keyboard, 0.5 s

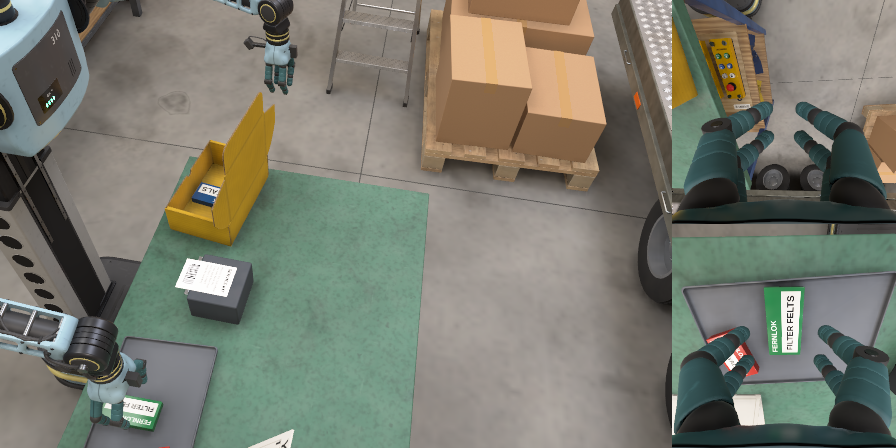R -333 1053 408, 0 100 0, 16 0 99, 70, tips 19 -43 131, 19 43 131, -19 43 131, -19 -43 131. L -94 993 1268, 4 100 -6, 23 5 97, 23, tips 19 20 131, 19 -19 131, -19 -19 131, -19 20 131. Base. Camera 1135, 4 78 62, 100 -6 0

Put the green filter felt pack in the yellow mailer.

R> f47 w1
